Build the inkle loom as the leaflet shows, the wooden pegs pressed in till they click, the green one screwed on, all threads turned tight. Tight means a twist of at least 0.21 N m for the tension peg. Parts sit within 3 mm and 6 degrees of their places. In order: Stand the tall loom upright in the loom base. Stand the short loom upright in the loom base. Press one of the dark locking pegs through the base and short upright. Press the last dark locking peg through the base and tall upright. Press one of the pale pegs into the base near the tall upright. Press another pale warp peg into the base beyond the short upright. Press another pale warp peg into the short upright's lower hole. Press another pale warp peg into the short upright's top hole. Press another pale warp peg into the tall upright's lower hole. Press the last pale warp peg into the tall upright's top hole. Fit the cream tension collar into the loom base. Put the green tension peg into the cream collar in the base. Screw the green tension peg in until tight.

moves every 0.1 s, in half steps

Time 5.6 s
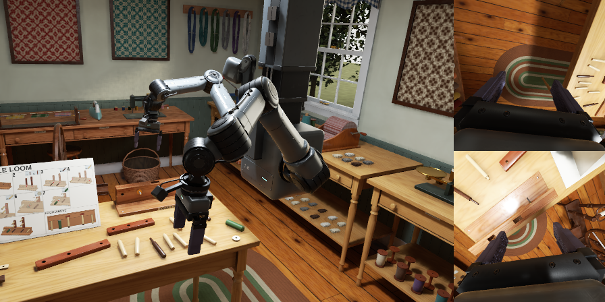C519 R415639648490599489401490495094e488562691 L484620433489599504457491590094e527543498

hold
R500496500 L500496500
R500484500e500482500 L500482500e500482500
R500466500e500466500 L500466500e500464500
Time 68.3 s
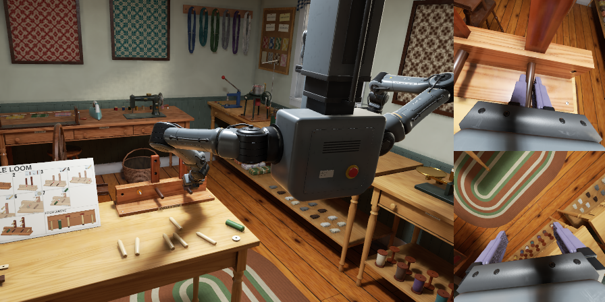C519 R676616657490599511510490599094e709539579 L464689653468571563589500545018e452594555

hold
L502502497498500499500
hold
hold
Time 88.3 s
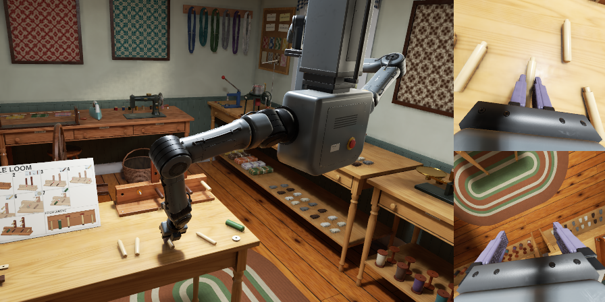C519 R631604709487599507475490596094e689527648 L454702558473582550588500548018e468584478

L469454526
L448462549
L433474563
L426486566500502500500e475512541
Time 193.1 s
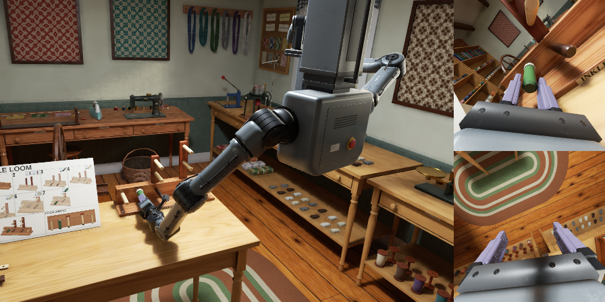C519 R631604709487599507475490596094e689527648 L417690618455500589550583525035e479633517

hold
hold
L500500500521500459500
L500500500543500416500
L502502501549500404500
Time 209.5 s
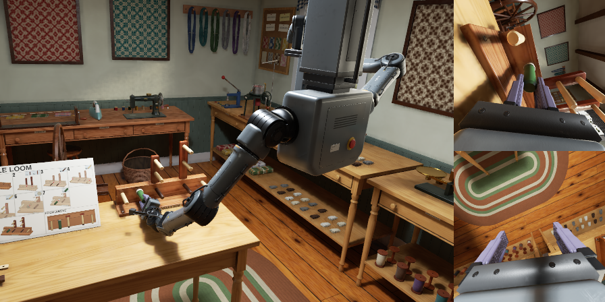C519 R631604709487599507475490596094e689527648 L417690618455500589539410520026e489641511

hold
L500500500496500507500
L500500500479500541493
L500500500460500579504
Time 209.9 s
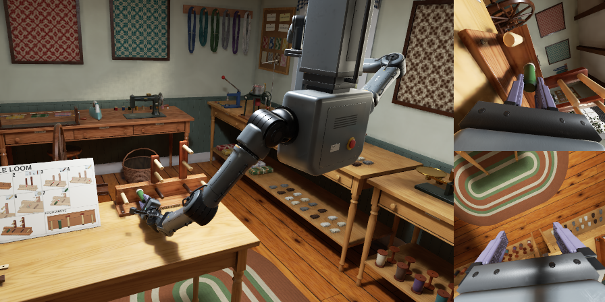C519 R631604709487599507475490596094e689527648 L417690618455500589550418526026e488640511

L500500500452500594500
L500500500451500596500
L500500500450502598500
L500500500450502598500
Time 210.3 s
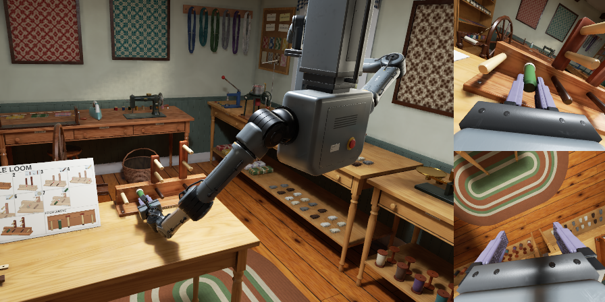C519 R631604709487599507475490596094e689527648 L417691618454500589588486545026e484637513

L500500500451502596500
L501500498451502596510
L501500498450502598505
L500500500454500591500
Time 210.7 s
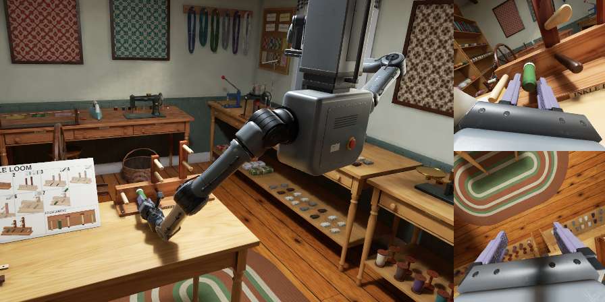C519 R631604709487599507475490596094e689527648 L417691617455500589569564535036e480634516

L501498503471500555500
hold
L498500499499500502500
L500502500500500500504
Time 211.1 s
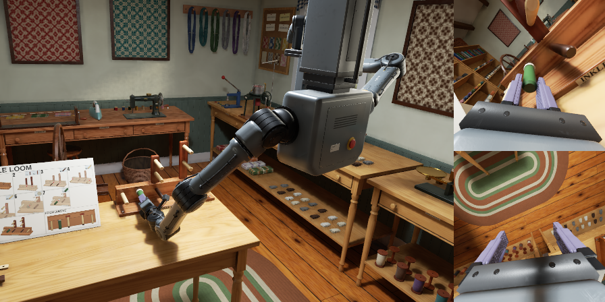C519 R631604709487599507475490596094e689527648 L417690618455500589550583525031e479633517

hold
hold
hold
hold
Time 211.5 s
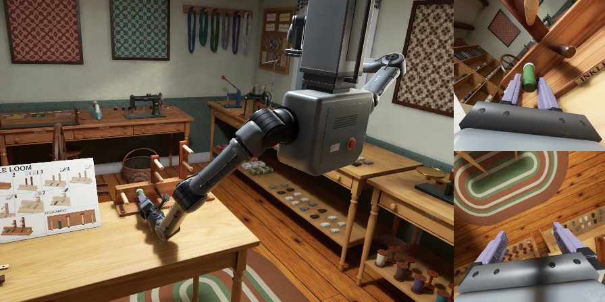C519 R631604709487599507475490596094e689527648 L417690618455500589550583525035e479633517

hold
hold
L500500500521500459500
L500500500542500418500
L501500498549500404500
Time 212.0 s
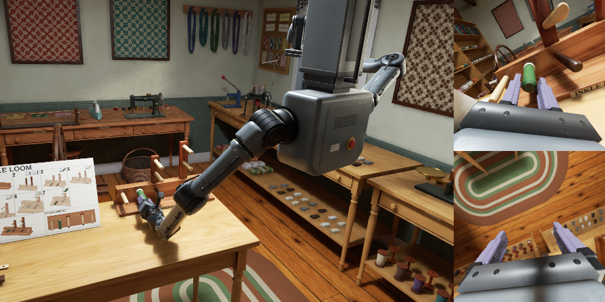C519 R631604709487599507475490596094e689527648 L417691618455501589577550539035e480634516

L500500500550500402500
L500500500550500402500
L500498500549500404493
L500500500549498404500
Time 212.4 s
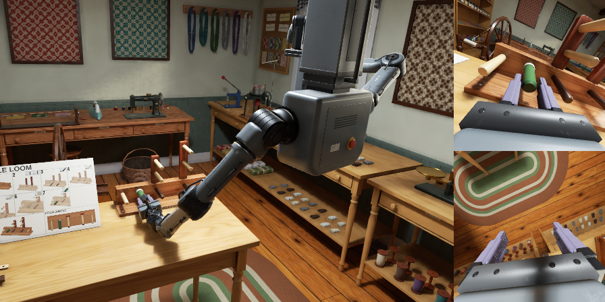C519 R631604709487599507475490596094e689527648 L417690618455500589585469543035e484637513

L500500500545498411500
L502500501529500445493
L500500500511500481500
L500500500
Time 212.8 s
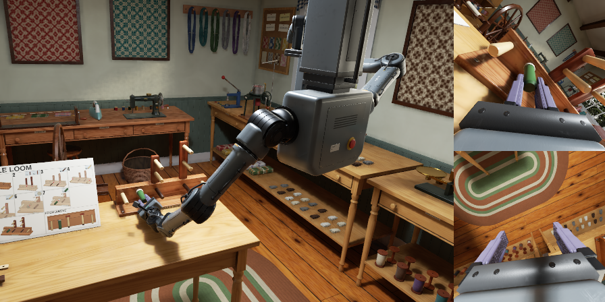C519 R631604709487599507475490596094e689527648 L417690618455500589568435535027e487639512

hold
L500500500500500500493
L500500500496500507504
L500500500479500541500
L500500500459500578500
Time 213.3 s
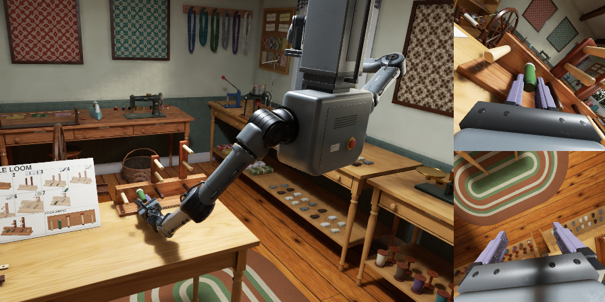C519 R631604709487599507475490596094e689527648 L417690618454500589580456541026e486639512

L500500500452502594500
L500500500450502598500
L500500500450502598500
L500500500451502596510
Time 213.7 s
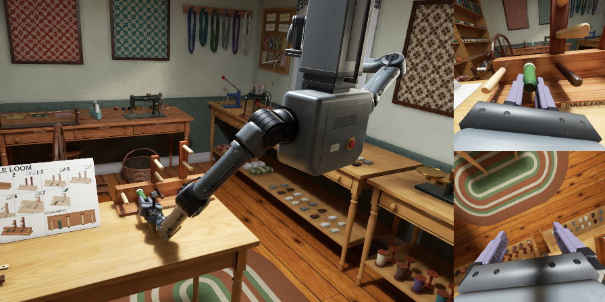C519 R631604709487599507475490596094e689527648 L417690618455500589583537542033e482636515

L500500500451502596505
L500500500454500591500
L500500500471500555500
L500500500490500517500
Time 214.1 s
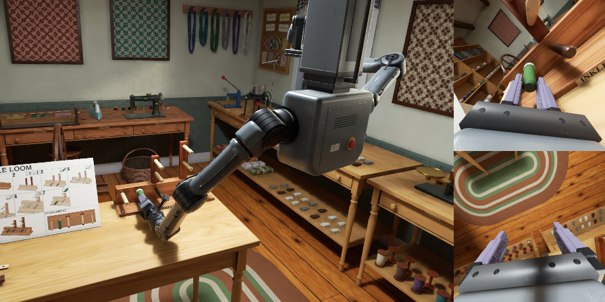C519 R631604709487599507475490596094e689527648 L417690618455500589550583525031e479633517

L500500500499500502504
hold
hold
hold
hold
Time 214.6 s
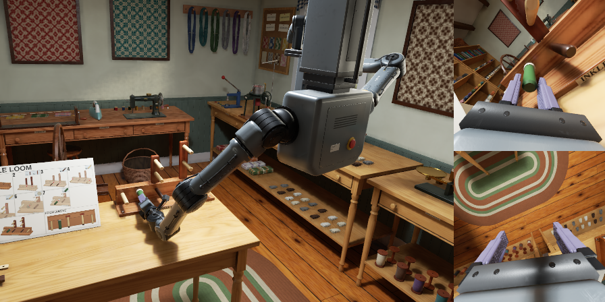C519 R631604709487599507475490596094e689527648 L417690618455500589550583526035e479633517

hold
hold
L500500500521500459500
L500500500542500418500
L502500501549500404500
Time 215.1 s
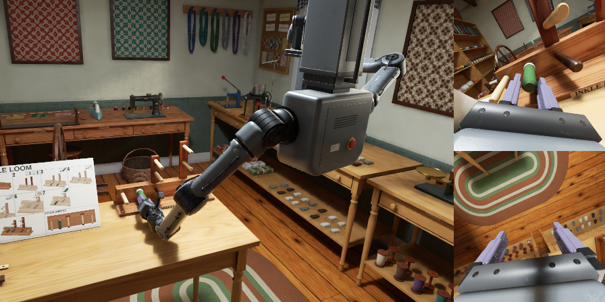C519 R631604709487599507475490596094e689527648 L417690618455500589577550539035e480634516

L500500500549500404500
L500500500550500402500
L500500500550500402493
L500500500549500404500
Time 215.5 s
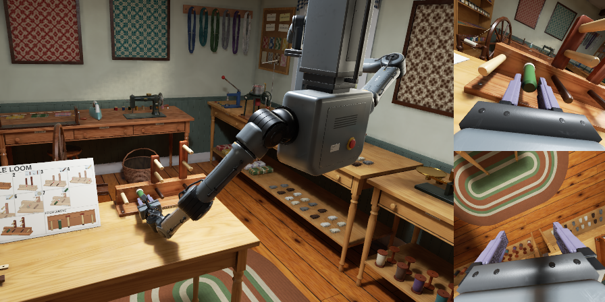C519 R631604709487599507475490596094e689527648 L417690618455500589585469543035e484637513

L500500500545500411500
L500500500527500444500
L500500500509500480493
hold
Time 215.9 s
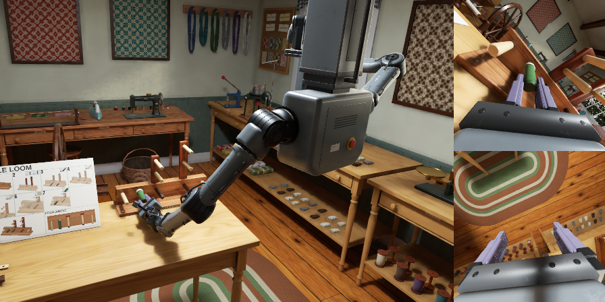C519 R631604709487599507475490596094e689527648 L417691618455500589568435534027e486639512

hold
hold
L500498500496500507493
L500498500479500541504
L500498500460500579500
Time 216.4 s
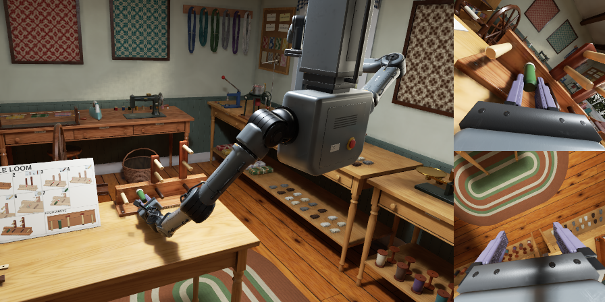C519 R631604709487599507475490596094e689527648 L417691618455500589576448539027e486638512

L500498500452500594500
L500498500450500598500
L500498500451502599500
L500498500451502599510
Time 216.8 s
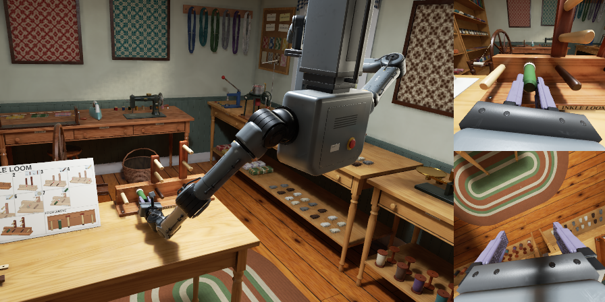C519 R631604709487599507475490596094e689527648 L417691618454500589586527544027e482635514

L500498500451502596505
L501502498453500588500
L500502500471500555500
L500502500491500520500
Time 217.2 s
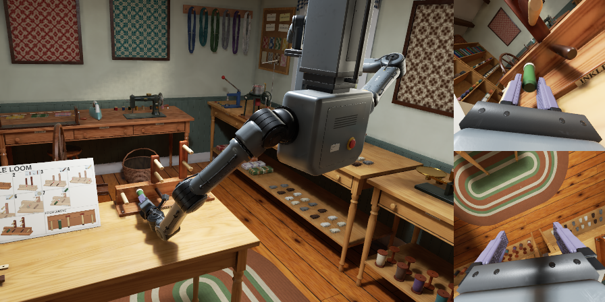C519 R631604709487599507475490596094e689527648 L417690618454500589551582526032e479633517

L500500500498500503503
hold
L500500500
hold
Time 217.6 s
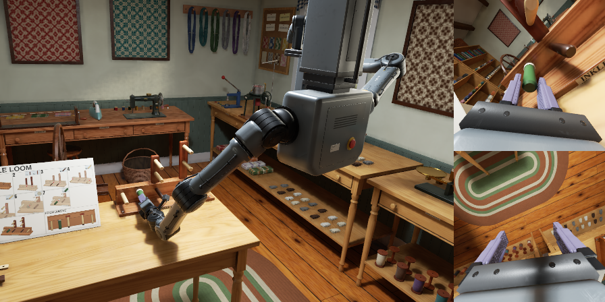C519 R631604709487599507475490596094e689527648 L417690618454500589550583525035e479633517

hold
hold
L500500500522500457500
L500500500543500416500
L502502501549500404500
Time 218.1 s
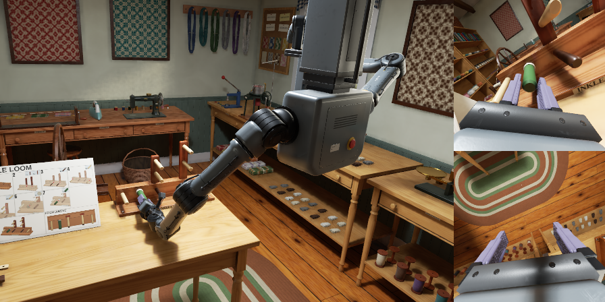C519 R631604709487599507475490596094e689527648 L417690618455501589573558537035e480634515

L502500501549500404500
L500500500549500404500
L498498499550500402500
L500500500550498402500
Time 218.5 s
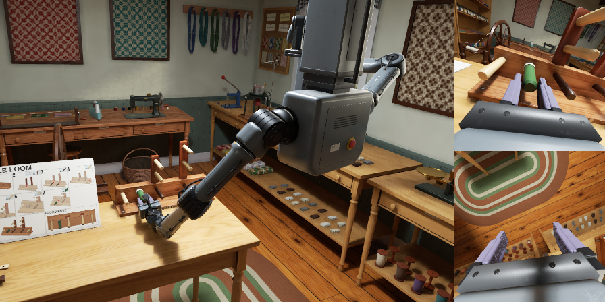C519 R631604709487599507475490596094e689527648 L417690618455500589587479544035e484637513

L500500500549498404500
L502500501549500404500
L500500500549500404493
L500500500549500404500
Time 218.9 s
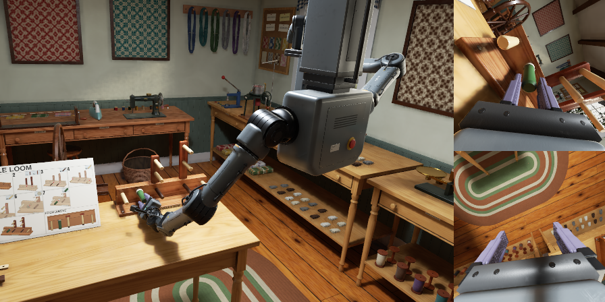C519 R631604709487599507475490596094e689527648 L417690618455500589545414523035e489641511

L500500500546500409500
L500500500527500444500
L500500500508500482500
L498500499501500498493
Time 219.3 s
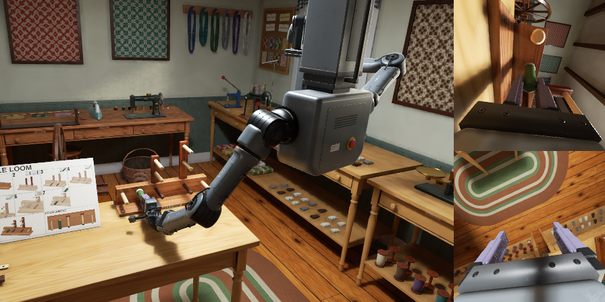C519 R631604709487599507475490596094e689527648 L417690618455500589503400502028e492643511

L500500500
hold
L500500500496500507500
L500500500479500541493
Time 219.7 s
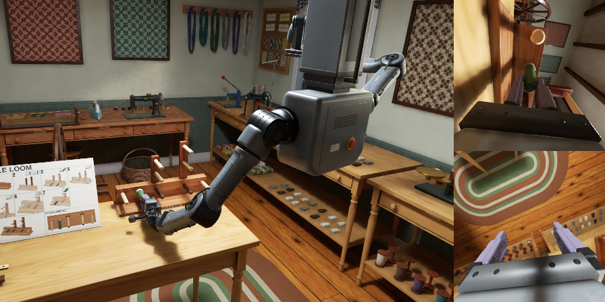C519 R631604709487599507475490596094e689527648 L417690618455500589505400503026e491642511

L500500500460500579504
L500500500451500596500
L498500499449500600500
L498498499449500600504
